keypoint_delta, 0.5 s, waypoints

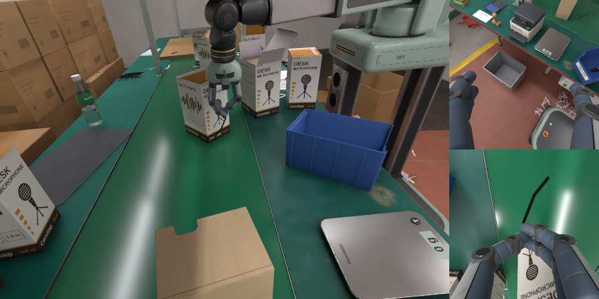R -23 292 629, -5 99 13, -99 -4 -11, 0, tips 0 -1 143, 12 4 147, -12 4 146. L 705 108 338, -56 74 -38, -58 -2 81, 126, tips 0 75 145, 12 -74 147, -12 -74 147. Camera 1210, -5 56 83, 100 8 0

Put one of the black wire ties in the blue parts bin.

R590477493543496491548504477t500521486i500479488m500481489 L500500500
